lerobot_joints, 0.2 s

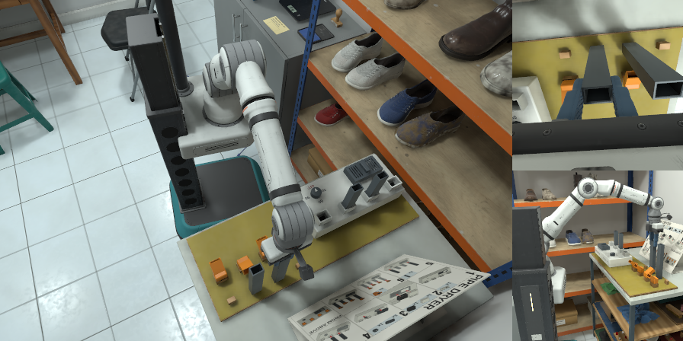R joints 88 39 71 0 70 -10, 83 -641 197, 0 0 -100, -98 -21 0, 32. Torso joints 450. Base. Camera -71 -888 1044, 15 51 -84, 97 -26 2
{"j1.pos": 87.9, "j2.pos": 38.6, "j3.pos": 71.1, "j4.pos": -0.2, "j5.pos": 70.1, "j6.pos": -10.1, "grip.pos": 29, "t1.pos": 450.1, "forward.pos": 0.0, "left.pos": 0.0, "turn_left.pos": 0.0}

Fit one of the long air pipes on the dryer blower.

{"j1.pos": 87.9, "j2.pos": 38.5, "j3.pos": 70.8, "j4.pos": -0.2, "j5.pos": 70.4, "j6.pos": -10.1, "grip.pos": 0, "t1.pos": 450.1, "forward.pos": 0.0, "left.pos": 0.0, "turn_left.pos": 0.0}
